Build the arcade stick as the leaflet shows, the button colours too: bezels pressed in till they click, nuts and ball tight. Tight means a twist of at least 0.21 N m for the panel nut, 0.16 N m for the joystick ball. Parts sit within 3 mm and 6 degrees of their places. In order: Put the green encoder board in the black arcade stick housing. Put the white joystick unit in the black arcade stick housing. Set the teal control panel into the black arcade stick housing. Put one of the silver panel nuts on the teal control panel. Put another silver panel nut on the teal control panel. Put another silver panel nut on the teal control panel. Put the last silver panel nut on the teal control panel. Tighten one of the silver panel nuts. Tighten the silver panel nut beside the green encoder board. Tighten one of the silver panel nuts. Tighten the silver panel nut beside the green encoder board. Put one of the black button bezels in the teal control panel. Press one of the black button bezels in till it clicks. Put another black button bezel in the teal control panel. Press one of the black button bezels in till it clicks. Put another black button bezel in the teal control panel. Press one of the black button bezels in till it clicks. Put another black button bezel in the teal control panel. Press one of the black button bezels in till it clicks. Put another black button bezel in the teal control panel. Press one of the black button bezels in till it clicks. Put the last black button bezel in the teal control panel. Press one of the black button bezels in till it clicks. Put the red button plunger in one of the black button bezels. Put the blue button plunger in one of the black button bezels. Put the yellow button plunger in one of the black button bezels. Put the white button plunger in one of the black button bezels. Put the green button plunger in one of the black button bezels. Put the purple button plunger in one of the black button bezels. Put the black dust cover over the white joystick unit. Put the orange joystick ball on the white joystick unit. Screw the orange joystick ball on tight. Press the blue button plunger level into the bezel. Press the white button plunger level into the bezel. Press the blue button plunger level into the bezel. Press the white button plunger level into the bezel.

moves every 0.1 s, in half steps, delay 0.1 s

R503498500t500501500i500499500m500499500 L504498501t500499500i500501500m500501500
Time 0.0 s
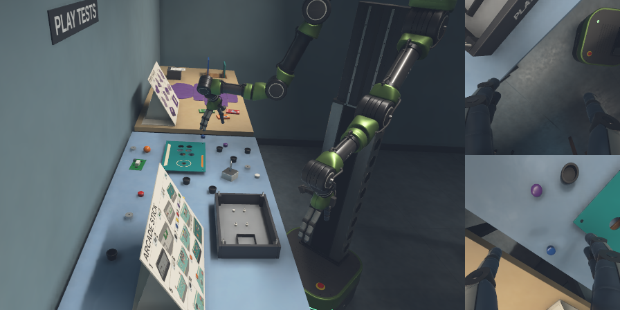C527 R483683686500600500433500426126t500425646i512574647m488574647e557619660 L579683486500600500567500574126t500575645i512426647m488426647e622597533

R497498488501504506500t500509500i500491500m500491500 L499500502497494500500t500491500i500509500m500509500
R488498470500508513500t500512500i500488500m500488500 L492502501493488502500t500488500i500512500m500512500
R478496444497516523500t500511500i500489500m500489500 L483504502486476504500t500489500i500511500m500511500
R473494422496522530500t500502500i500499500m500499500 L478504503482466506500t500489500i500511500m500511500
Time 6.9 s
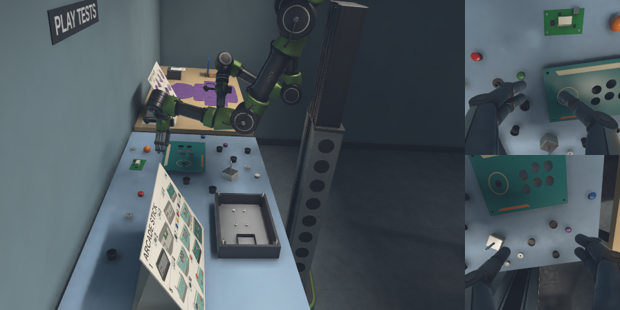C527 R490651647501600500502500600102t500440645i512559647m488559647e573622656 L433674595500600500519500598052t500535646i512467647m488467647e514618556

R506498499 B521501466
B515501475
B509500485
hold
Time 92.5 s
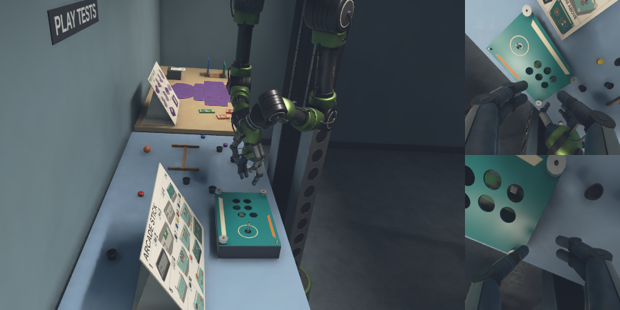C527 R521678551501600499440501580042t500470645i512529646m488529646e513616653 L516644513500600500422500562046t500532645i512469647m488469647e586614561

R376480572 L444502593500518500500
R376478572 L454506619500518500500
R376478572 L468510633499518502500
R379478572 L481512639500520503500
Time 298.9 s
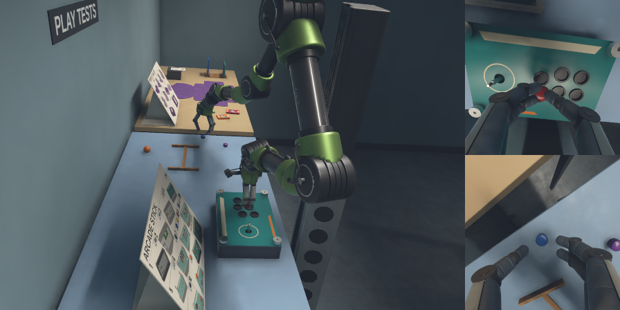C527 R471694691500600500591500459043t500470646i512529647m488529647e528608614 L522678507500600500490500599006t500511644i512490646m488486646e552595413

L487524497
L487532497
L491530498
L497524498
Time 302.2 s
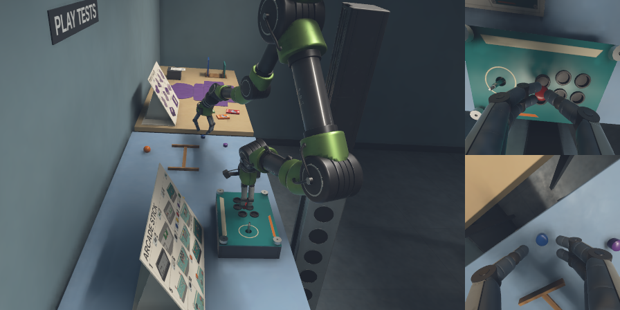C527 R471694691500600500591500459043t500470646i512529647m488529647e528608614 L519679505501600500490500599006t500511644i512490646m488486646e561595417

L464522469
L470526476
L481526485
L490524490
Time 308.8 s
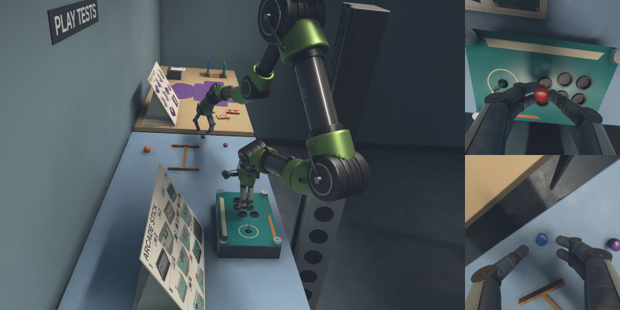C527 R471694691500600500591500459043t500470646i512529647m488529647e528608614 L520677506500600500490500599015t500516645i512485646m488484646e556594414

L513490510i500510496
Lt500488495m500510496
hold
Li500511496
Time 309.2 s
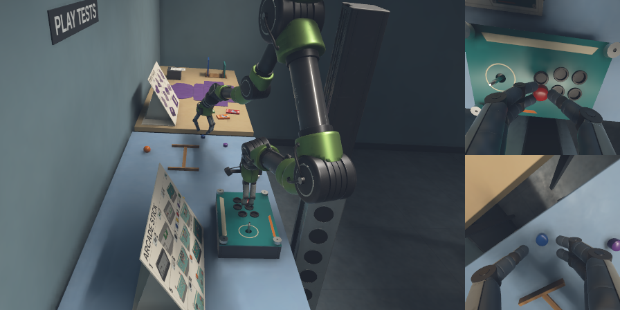C527 R471694691500600500591500459043t500470646i512529647m488529647e528608614 L522676508500600500490500599014t500516645i512485646m488484646e552594412

Lm500511496
Lt500487495
hold
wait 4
L495520496
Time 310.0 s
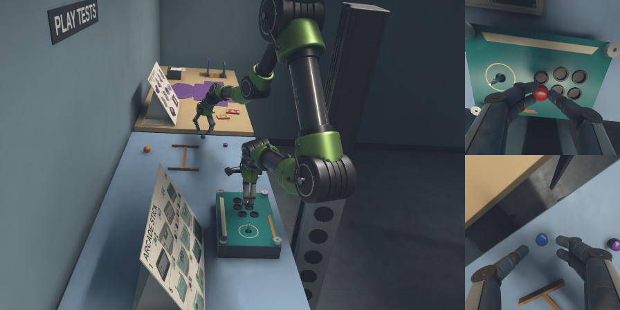C527 R471694691500600500591500459043t500470646i512529647m488529647e528608614 L522676507500600500490500599014t500515645i512485646m488484646e552594412

L489538494
L488548496
L492544497
L498534499
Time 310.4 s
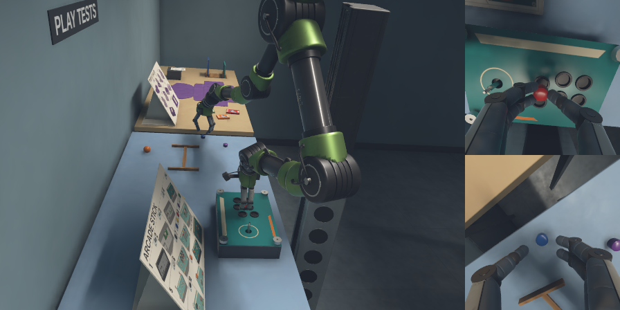C527 R471694691500600500591500459043t500470646i512529647m488529647e528608614 L520681507500600500490500599014t500515645i512485646m488484646e555595415

L500526497
L501518498
L501514498
L501510498
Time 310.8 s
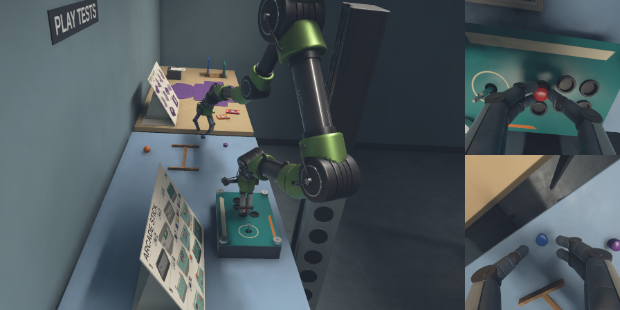C527 R471694691500600500591500459043t500470646i512529647m488529647e528608614 L520686507500600500490500599014t500515645i512485646m488484646e556597417

hold
hold
hold
Lt500491497i500509497m500509497
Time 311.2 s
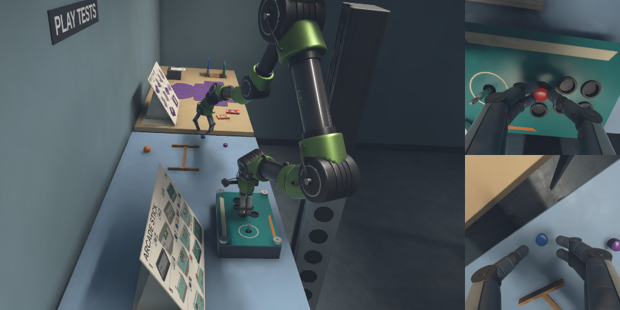C527 R471694691500600500591500459043t500470646i512529647m488529647e528608614 L520687507500600500490500599014t500515645i512485646m488484646e556597418

Lt500497499i500503499m500503499
Lt500501500i500499500m500499500
Lt500502500i500498500m500498500
Lt500503500i500496500m500496500
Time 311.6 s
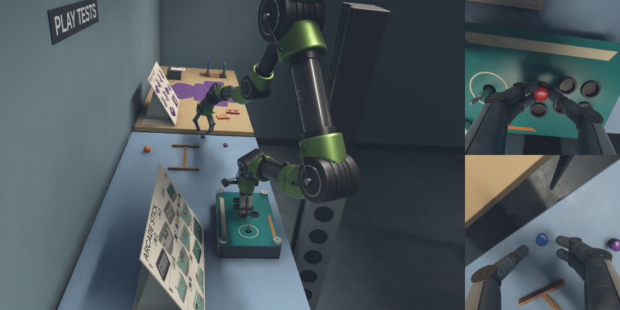C527 R471694691500600500591500459043t500470646i512529647m488529647e528608614 L520687507500600500490500599017t500517645i512484646m488483646e556597418

Lt500503499i500495500m500495500
hold
Li500496500
Lt500502500i500498500m500499500
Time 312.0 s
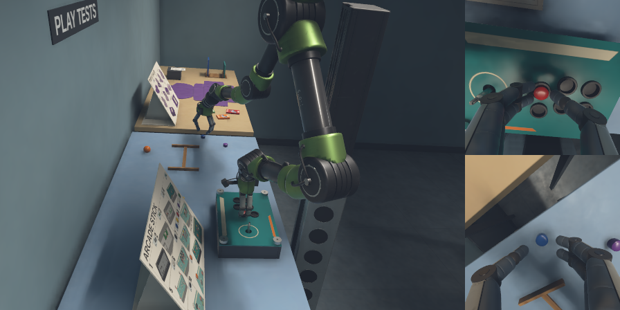C527 R471694691500600500591500459043t500470646i512529647m488529647e528608614 L520687507500600500490500599025t500521645i512479646m488478646e556597418

Lt500502501
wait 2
R500516500t500505500i500494500m500494500 L501484498t500508500i500492500m500493500
R496532502 L496470502
R496542502t500505500m500494500 L473462517
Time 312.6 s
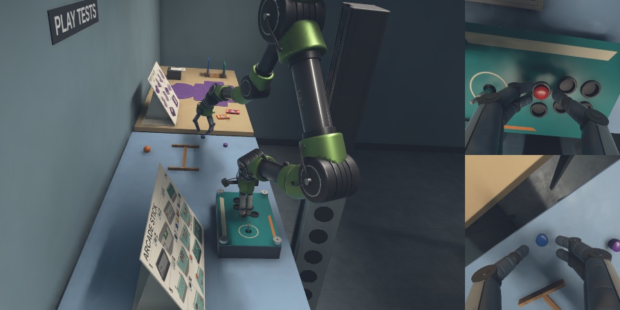C527 R471696691500600500591500459036t500473646i512526647m488526647e527607615 L519685507500600500490500599036t500527645i512474646m488474646e556597417

R496538502t500506500i500494500m500494500 L444466535i500497500
R500526500t500505500i500494500m500494500 L411476554
Rt500506500i500494500m500494500 L390484564
Rt500506500i500494500m500494500 L380492570
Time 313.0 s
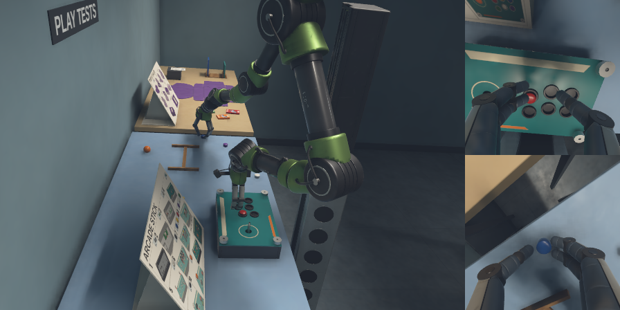C527 R470702692500600500591500459024t500479646i512519647m488519647e525605619 L508681514500600500490500599042t500530645i512471646m488472646e562603431

Rt500506500i500494500m500494500 L376498572
Rt500506500i500494500m500494500 L375506570
Rt500502499i500498499m500498499 L375514570
Rt500507497i500495497m500494497 L378524569
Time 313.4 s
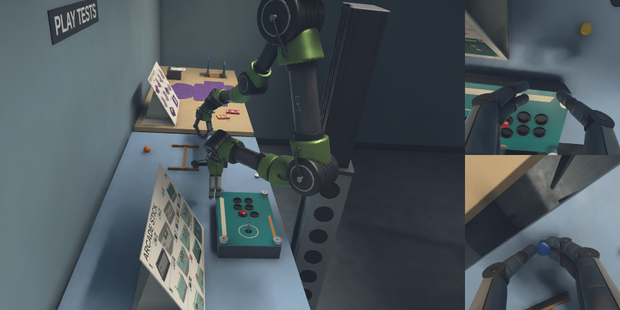C527 R470702692500600500591500459017t500482646i512516648m488516648e525605619 L488681526500600500490500599042t500530645i512471646m488471646e552612450

Rt500512495i500491496m500491496 L381534569
Rt500515494i500489496m500488496 L389546565
Rt500514494m500489496 L400554558
Ri500489496 L421554544
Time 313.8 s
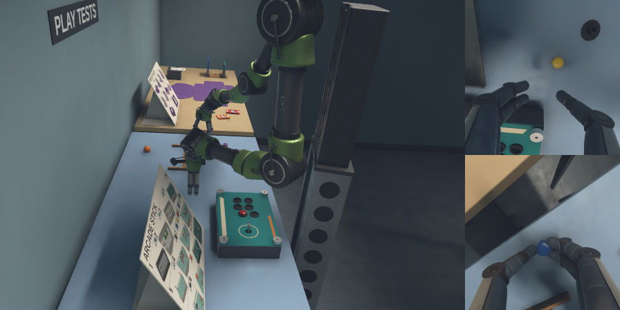C527 R470702692500600500591500459014t500484645i512516647m488515647e525605619 L469688537501600500490500599042t500530645i512471646m488471646e536617466

L442548531
Rm500488496 L469530516
hold
hold
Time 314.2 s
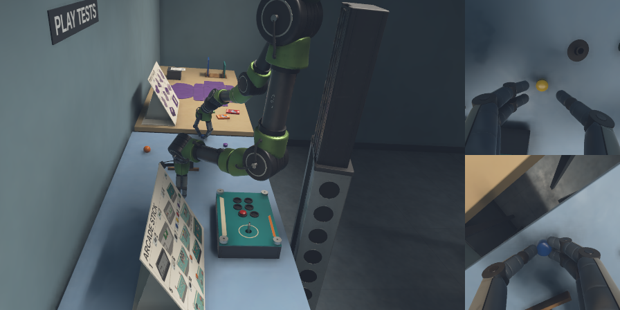C527 R470702692500600500591500459014t500484645i512516647m488515647e525605619 L461695542501600500490500599042t500530645i512471646m488471646e529617471

L501500498
hold
hold
hold
hold
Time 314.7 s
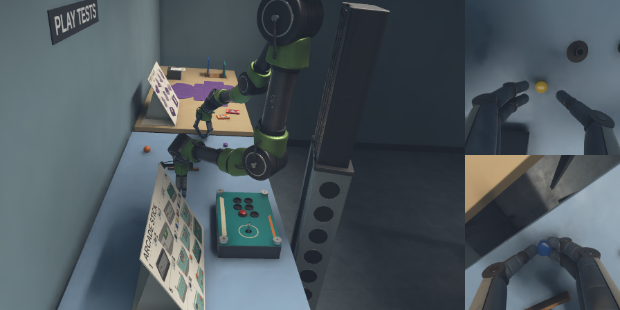C527 R470702692500600500591500459014t500484645i512516647m488515647e525605619 L461695542500600500490500599042t500530645i512471646m488471646e528617472

R501494496
hold
hold
R501496498
hold
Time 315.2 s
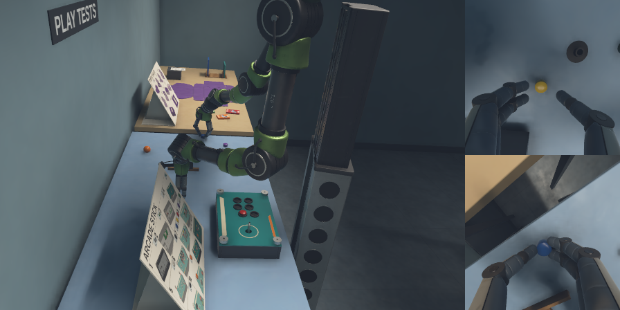C527 R470701692500600500591500459014t500484645i512516647m488515647e525605618 L461695542500600500490500599042t500530645i512471646m488471646e528617472

hold
R501482498
R501468493500496500500
R501466467500484500500
R497472436500468500500
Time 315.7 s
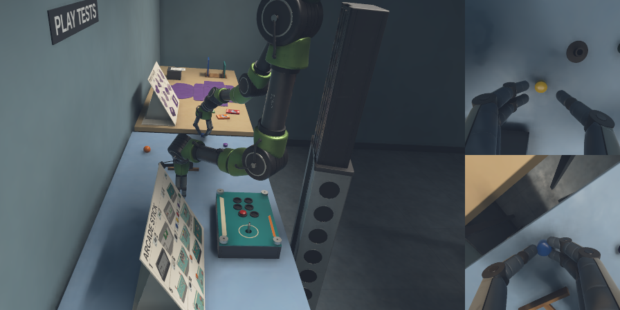C527 R470699692500600500592500460014t500484645i512516647m488515647e526606617 L461695542500600500490500599042t500530645i512471646m488471646e528617472

R496482405500458500500
R494482385500452500500
R497484375500450500500
R500484372500450500500
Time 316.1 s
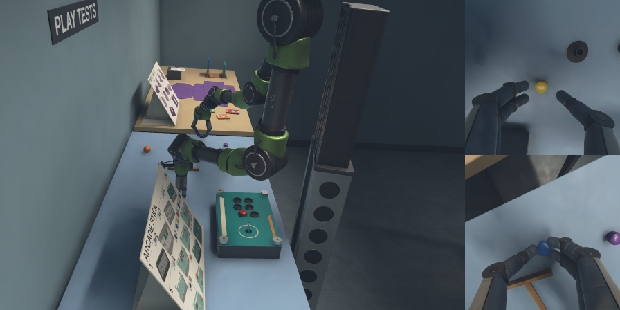C527 R469695674500600501599500485014t500484645i512516647m488515647e532612603 L461695542500600500490500599042t500530645i512471646m488471646e528617472

R503484372500450500500
R504484373497450500500
R507482373497450500500t500512496i500488496m500487495
R510482372497450500500
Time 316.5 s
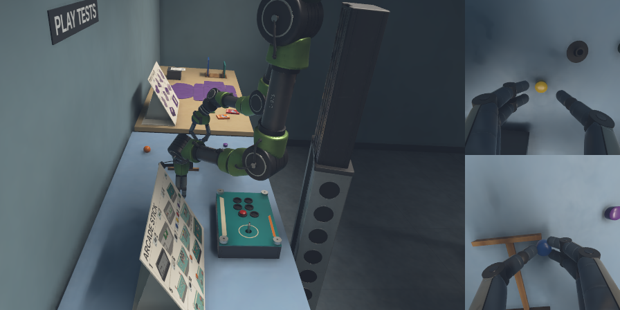C527 R469693656500600501599500510014t500484645i512516647m488515647e537615593 L461695542500600500490500599042t500530645i512471646m488471646e528617472

R513482372500450500500
R515484372500450500500
R519484374500450500500
R523484375497450500500
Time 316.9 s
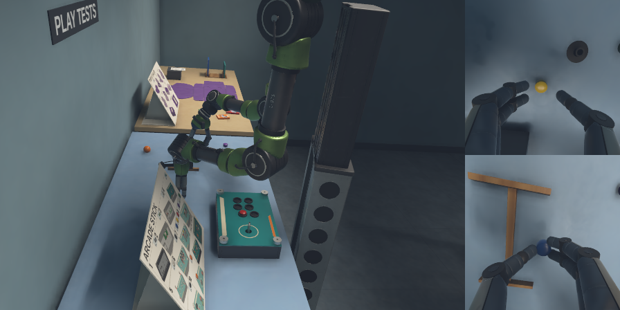C527 R471690636500600501593500538014t500484645i512515647m488515647e545617582 L461695542500600500490500599042t500530645i512471646m488471646e528617472

R524484376497450500500
R527484376497450500500
R530482376498450499500
R533482375498452499500
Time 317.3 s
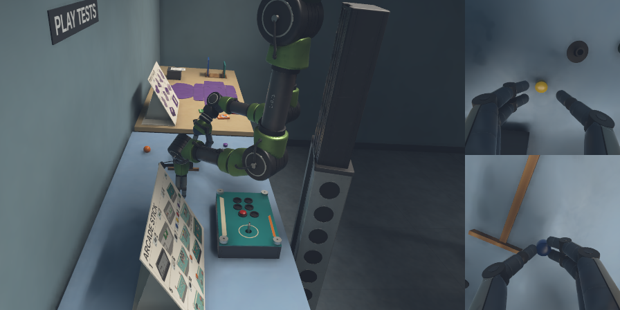C527 R474688615500600501578500562014t500484645i512515647m488515647e554617574 L461695542500600500490500599042t500530645i512471646m488471646e528617472

R536482378500452500500
R538484379499452502500
R542484380497450500500
R544484381497450500500
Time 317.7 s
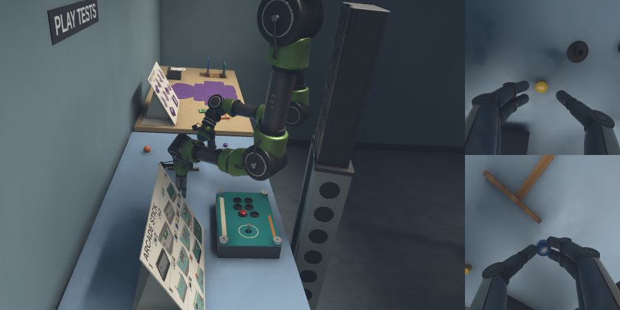C527 R481685593500600501556499583014t500484645i512515647m488515647e567614569 L461695542500600500490500599042t500530645i512471646m488471646e528617472

R548484382497450500500
R549484383497452500500
R552484383497460500500
R554484384498472499500
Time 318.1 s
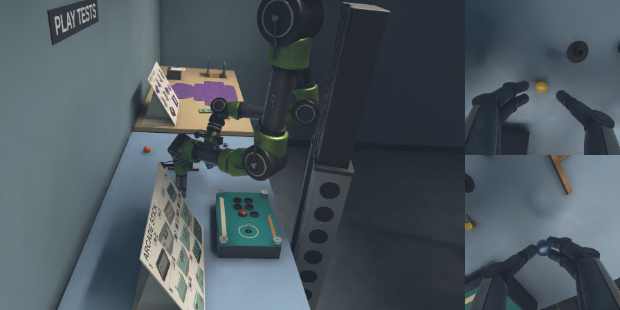C527 R488682574500600501531500595014t500484645i512515647m488515647e577612573 L461695542500600500490500599042t500530645i512471646m488471646e528617472

R558484385498484499500
R561484388
R563484389
R564484390
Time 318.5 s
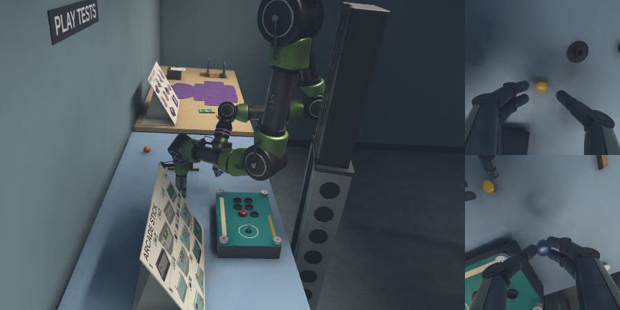C527 R498680556501600501524499597014t500484645i512515647m488515647e586609584 L461695542500600500490500599042t500530645i512471646m488471646e528617472

R566484392
R568486393
R565486399
R562486409
